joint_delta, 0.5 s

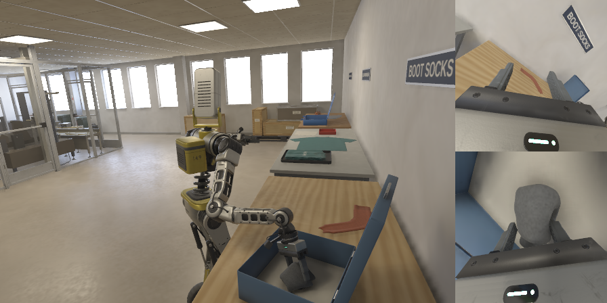R joints -35 24 70 94 28 -79 -56, 48 -694 841, 0 -42 -91, 0 91 -42, 62. L joints 12 65 -14 115 138 -27 141, 477 199 1133, 59 -81 0, -70 -51 50, 70. Torso joints 464. Base. Camera -532 -1323 1513, 44 86 -24, 88 -47 -6

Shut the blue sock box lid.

R476494530582519431519513 B500500500
